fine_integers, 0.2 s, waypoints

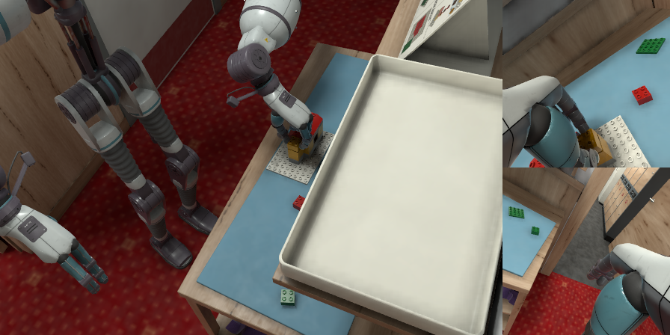R 428 -435 249, 1 1 -100, 100 1 1, 119, tips 21 -14 152, 30 130 154, 6 130 155. L 544 162 100, 3 1 -100, -98 -18 -3, 13, tips 22 -35 153, 23 -81 154, 9 -56 78. Base. Camera 1047 -470 1096, -44 40 -80, 78 62 -12
42809,-43546,24880,22072,22342,132,11900,2135,-1351,15194,2992,12960,15360,577,13027,15451,54352,16218,10000,-23947,19946,-222,1282,2164,-3545,15278,2338,-8142,15432,898,-5592,7840,0,0,0

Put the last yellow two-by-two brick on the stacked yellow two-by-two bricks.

42794,-43554,24840,22221,22210,-4,11900,2126,-1344,15195,2996,12954,15362,572,13023,15453,54344,16206,9706,-23935,19997,-198,0,2355,-5360,14729,2591,-6349,14902,900,-5530,7900,-9,-23,0
